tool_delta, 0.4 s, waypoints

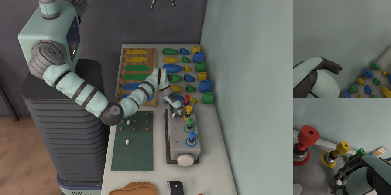R 133 897 814, 0 100 0, 70 0 -72, 11, tips 13 26 105, 20 49 105, 6 50 106. L 75 526 1140, 0 100 0, -100 0 1, 81, tips 13 10 103, 18 -89 104, 3 -90 105. Base. Camera 1873, 0 70 72, 100 0 0

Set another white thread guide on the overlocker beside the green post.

R497500492500500499518t500492499i500510500m500510499 L500499500 B500500500
